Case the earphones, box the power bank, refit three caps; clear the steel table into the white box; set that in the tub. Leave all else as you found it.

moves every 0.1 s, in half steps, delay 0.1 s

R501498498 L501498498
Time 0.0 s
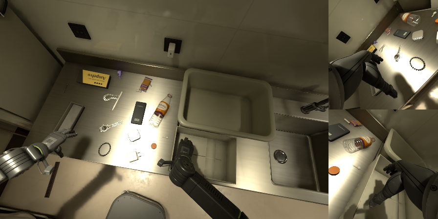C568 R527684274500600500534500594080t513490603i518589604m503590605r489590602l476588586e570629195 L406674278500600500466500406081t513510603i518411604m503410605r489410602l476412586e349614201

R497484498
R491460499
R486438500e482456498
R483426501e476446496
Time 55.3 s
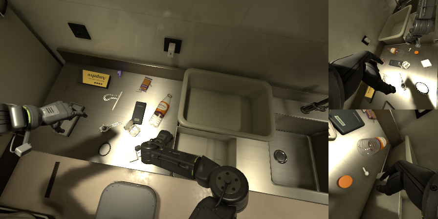C568 R511698290528595487540501592015t512520604i513558606m505537562r492534555l482533550e544616243 L432628288500600500423500436048t513502604i513420605m505463562r491466555l482467550e350559243

R488522533503536499500t500499500e440508540
R494510516503520499500t500501500
Rt500501500
R500500500
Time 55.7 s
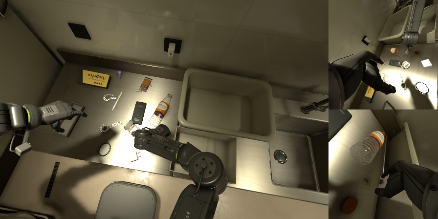C568 R509702296526595482557500582020t512517604i513562606m505537562r492534555l482533550e537617248 L431628289500600500423500436048t513502604i513420605m505463562r491466555l482467550e350559243

hold
hold
R498524503e482506509
R498548506e472512513
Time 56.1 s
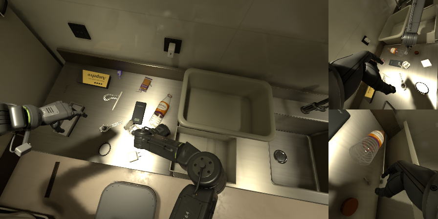C568 R509702296525595482558500582020t512517604i513562606m505537562r492534555l482533550e535617249 L432628289500600500423500436048t513502604i513420605m505463562r491466555l482467550e350559243

R503564502500498500500e471526512
R508564498t500501500e481532504
R511546495
hold
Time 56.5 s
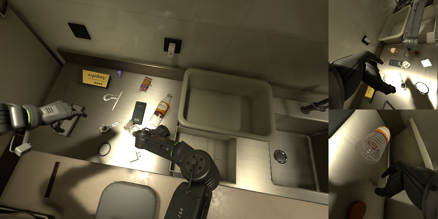C568 R509712297526595482557500582019t512518604i513563606m505537562r492534555l482533550e532621250 L431628289500600500423500436048t513502604i513420605m505463562r491466555l482467550e350559243

hold
hold
hold
Ri500499500
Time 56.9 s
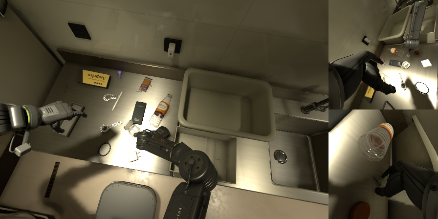C568 R510713296526595483557500582019t512518604i513562606m505537562r492534555l482533550e532622250 L431628288500600500423500436048t513502604i513420605m505463562r491466555l482467550e350559243

Rt500502500i500497500
Rt500505500i500495500
hold
Rt500505500i500494500
Rt501504500i501493500
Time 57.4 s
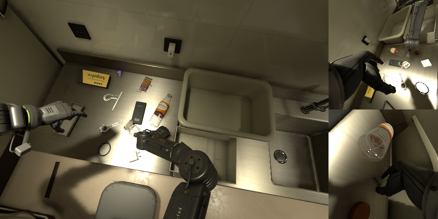C568 R510713296526595483557499582013t512522604i512560606m505536562r492534555l482533550e532622250 L431628288500600500423500436048t513502604i513420605m505463562r491466555l482467550e350559243

Rt501504500i501492499
Rt501504500i501491499
Rt500504500i501491499
Rt500504500
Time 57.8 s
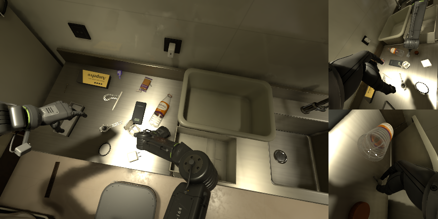C568 R510713296526595483557500582006t512526605i513554606m505536562r492534555l482533550e532622250 L432628288500600500423500436048t513502604i513420605m505463562r491466555l482467550e350559243

Rt500501500i500499500
Rt501505498i501495498
Rt502509497i502490497m500500497r500500497l501500498
hold
